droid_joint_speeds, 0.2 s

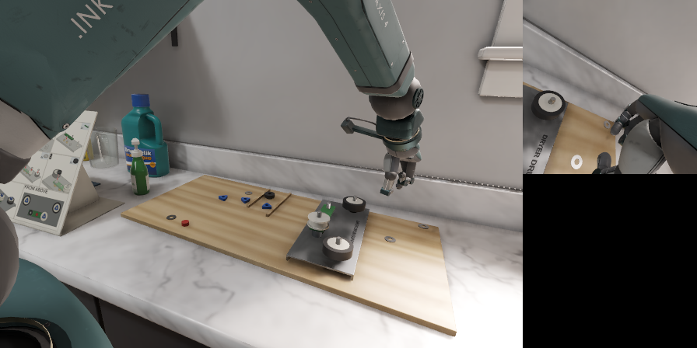R joints 14 37 88 19 0, 704 -140 128, 0 0 -100, 97 -23 0, 18, tips 17 23 106, 17 68 106, 6 44 73. Torso joints 689. Base. Camera 83 -232 362, 76 55 -34, 59 -80 3

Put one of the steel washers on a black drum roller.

[0.05, 0.30, -0.09, -0.21, -0.01, 0.78, 0.000, 0.000, 0.000, 0.000, 0.005, 0.002, 0.000, 0.000, 0.000, 0.000, 0.000, 0.000, 0.00]
